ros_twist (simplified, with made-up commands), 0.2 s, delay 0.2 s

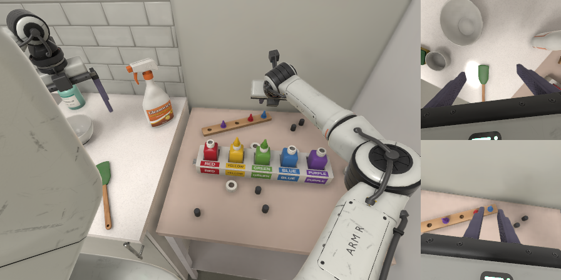R 745 -291 1014, 63 -1 -77, -2 -100 0, 34. L 537 262 1098, 0 0 -100, 64 -77 0, 128. Base. Camera 98 -192 1538, 64 12 -76, 12 -99 -6

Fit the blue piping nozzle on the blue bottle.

right_twist: {linear: {x: 0.082, y: -0.006, z: -0.172}, angular: {x: 0.00, y: -0.18, z: 0.01}}
right_gripper: {position: 0.034}
left_twist: {linear: {x: 0.000, y: 0.000, z: 0.000}, angular: {x: 0.00, y: 0.00, z: 0.00}}
left_gripper: {position: 0.128}
cmd_vel: {linear: {x: 0.000, y: 0.000}, angular: {z: 0.00}}
